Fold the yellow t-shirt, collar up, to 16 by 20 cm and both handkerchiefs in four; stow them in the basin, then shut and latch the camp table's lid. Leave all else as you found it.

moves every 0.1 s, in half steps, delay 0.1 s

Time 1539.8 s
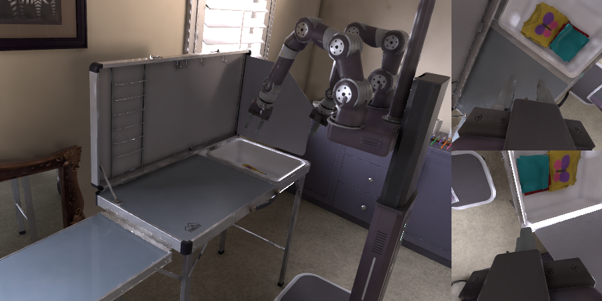C522 R624652705477596515421472555000e646528689 L545641670474592529594531487042e582526628

R538502520505498507500 L477490460517474510500
R536502528505494507500 L476492461518474509500
R535500534503492505500 L476494465519474506500
R537500540503490505500 L477494467519476506500
R539500543505490504500 L474490469520476508500
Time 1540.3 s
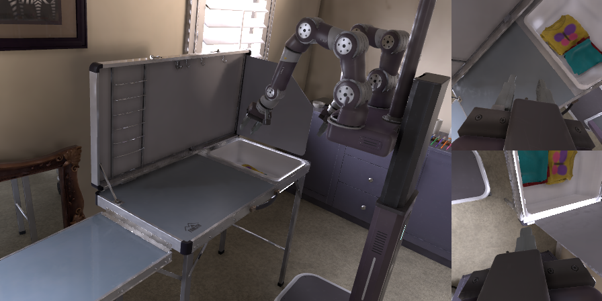C522 R634652713470594517420465549000e655530699 L538639660460584537592537516042e581526621

R539500546505490504500 L476490468518474509500
R539500546503490505500 L473490468518474509500
R535498544505492507500 L474492469518474509500
R529498543505492507500 L473492468520474508500
R523498540506488508500 L470490467520476508500
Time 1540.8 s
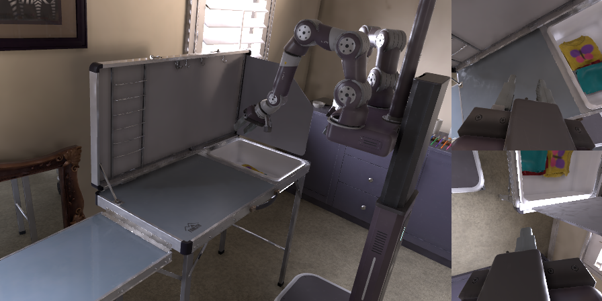C522 R644652725463591517418459540000e667531710 L531636652445573540582537544042e579528616

R517496535506484513500 L468490468522476507500
R509494538507482517500 L467490469522476507500
R501494543506482520500 L467490469522478507500
R493492543506484520500 L464490472523478509500
R485490542506484520500 L462490473523476509500
